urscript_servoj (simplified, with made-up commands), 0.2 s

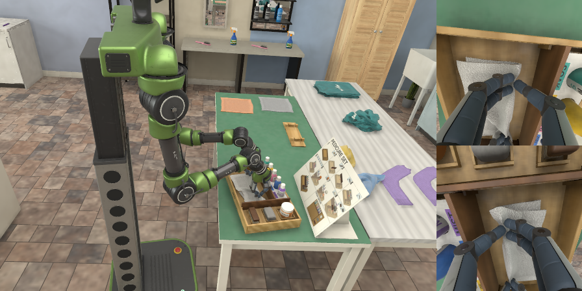R joints -22 2 97 -16 -63 -155, 520 -69 870, 0 0 -100, -100 0 0, 0, tips 0 -14 143, 12 0 145, -12 1 144. L joints -19 1 98 -14 -62 -159, 524 96 869, 0 0 -100, 100 0 0, 0, tips 0 16 144, 12 0 145, -12 0 145. Torso joints 705. Base. Camera 43 -1087 1866, 21 81 -56, 98 -20 7
right: servoj([-0.3924, 0.0415, 1.6977, -0.2809, -1.0917, -2.7054])
right: rq_move(255)
right: set_thumb([0.000, -0.014, 0.143])
right: set_index([0.012, 0.000, 0.145])
right: set_middle([-0.012, 0.001, 0.144])
left: servoj([-0.3267, 0.0247, 1.7152, -0.2399, -1.0762, -2.7708])
left: rq_move(255)
left: set_thumb([0.000, 0.016, 0.144])
left: set_index([0.012, 0.000, 0.145])
left: set_middle([-0.012, 0.000, 0.145])
set_torso([0.705])
set_base([0.000, 0.000, 0.0000])

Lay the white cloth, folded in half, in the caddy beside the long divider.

right: servoj([-0.3916, 0.0411, 1.6971, -0.2827, -1.0924, -2.7054])
right: rq_move(217)
right: set_thumb([0.000, -0.023, 0.145])
right: set_index([0.012, 0.021, 0.147])
right: set_middle([-0.012, 0.022, 0.146])
left: servoj([-0.3257, 0.0243, 1.7146, -0.2420, -1.0759, -2.7704])
left: rq_move(218)
left: set_thumb([0.000, 0.023, 0.145])
left: set_index([0.012, -0.021, 0.146])
left: set_middle([-0.012, -0.022, 0.146])
set_base([0.000, 0.000, 0.0001])
